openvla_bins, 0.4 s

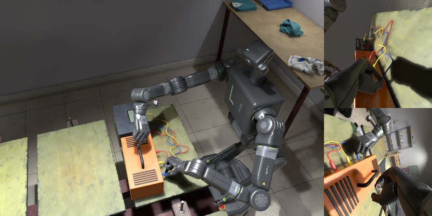R -122 158 1329, -45 79 42, 54 61 -58, 17, tips 15 24 124, 15 70 126, 6 43 74, -10 40 66, -21 39 59. L 26 325 1379, -58 65 48, 25 71 -66, 0, tips 18 -38 124, 16 -54 125, 7 -44 66, -9 -40 59, -21 -40 53. Base. Camera 1286, 1 -68 -73

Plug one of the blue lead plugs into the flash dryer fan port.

128 128 128 128 128 128 45 128 128 128 128 128 128 128 128 128 128 128 128 128 128 128 125 129 126 128 128 128 0 129 127 128 128 129 128 128 127 126 127 127 127 128 127 126 128 128 128
